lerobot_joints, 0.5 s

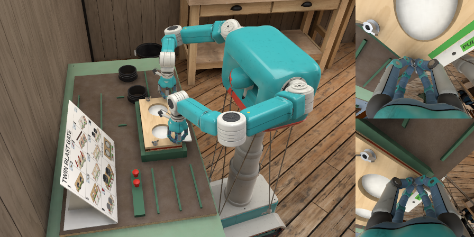R joints 53 54 -52 119 -105 98 89, 387 -222 98, 0 1 -100, -95 32 0, 9, tips 0 -10 123, 11 0 122, 0 12 124, -10 0 123. L joints 87 35 -86 95 -90 77 -20, 438 77 98, 0 0 -100, -14 -99 0, 7, tips 0 10 123, 12 0 124, 0 -10 123, -10 0 123. Torso joints 480. Base. Camera 798 1040 1135, -26 -70 -67, -94 33 2
{"right_j1.pos": 53.5, "right_j2.pos": 53.7, "right_j3.pos": -51.7, "right_j4.pos": 119.1, "right_j5.pos": -104.6, "right_j6.pos": 98.4, "right_j7.pos": 88.8, "right_grip.pos": 7, "right_thumb_x.pos": 0.0, "right_thumb_y.pos": -10.4, "right_thumb_z.pos": 123.4, "right_index_x.pos": 10.5, "right_index_y.pos": 0.0, "right_index_z.pos": 122.2, "right_middle_x.pos": 0.0, "right_middle_y.pos": 11.8, "right_middle_z.pos": 123.6, "right_ring_x.pos": -10.1, "right_ring_y.pos": 0.0, "right_ring_z.pos": 122.7, "left_j1.pos": 86.9, "left_j2.pos": 34.7, "left_j3.pos": -85.5, "left_j4.pos": 95.4, "left_j5.pos": -89.6, "left_j6.pos": 77.0, "left_j7.pos": -20.5, "left_grip.pos": 5, "left_thumb_x.pos": 0.0, "left_thumb_y.pos": 10.0, "left_thumb_z.pos": 123.2, "left_index_x.pos": 12.2, "left_index_y.pos": 0.0, "left_index_z.pos": 124.0, "left_middle_x.pos": 0.0, "left_middle_y.pos": -10.3, "left_middle_z.pos": 122.8, "left_ring_x.pos": -10.3, "left_ring_y.pos": 0.0, "left_ring_z.pos": 123.1, "t1.pos": 480.3, "forward.pos": 0.0, "left.pos": 0.0, "turn_left.pos": 0.0}

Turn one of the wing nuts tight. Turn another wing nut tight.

{"right_j1.pos": 53.5, "right_j2.pos": 53.4, "right_j3.pos": -51.6, "right_j4.pos": 118.9, "right_j5.pos": -104.6, "right_j6.pos": 98.7, "right_j7.pos": 91.3, "right_grip.pos": 0, "right_thumb_x.pos": 0.0, "right_thumb_y.pos": 3.3, "right_thumb_z.pos": 115.5, "right_index_x.pos": -6.8, "right_index_y.pos": 0.0, "right_index_z.pos": 111.6, "right_middle_x.pos": 0.0, "right_middle_y.pos": -9.0, "right_middle_z.pos": 110.9, "right_ring_x.pos": 7.9, "right_ring_y.pos": 0.0, "right_ring_z.pos": 111.7, "left_j1.pos": 86.9, "left_j2.pos": 34.6, "left_j3.pos": -85.5, "left_j4.pos": 95.4, "left_j5.pos": -89.8, "left_j6.pos": 77.1, "left_j7.pos": -23.1, "left_grip.pos": 0, "left_thumb_x.pos": 0.0, "left_thumb_y.pos": -4.9, "left_thumb_z.pos": 113.9, "left_index_x.pos": -9.8, "left_index_y.pos": -2.0, "left_index_z.pos": 111.0, "left_middle_x.pos": 1.0, "left_middle_y.pos": 8.7, "left_middle_z.pos": 111.2, "left_ring_x.pos": 7.8, "left_ring_y.pos": -2.0, "left_ring_z.pos": 112.1, "t1.pos": 480.2, "forward.pos": 0.0, "left.pos": 0.0, "turn_left.pos": 0.0}
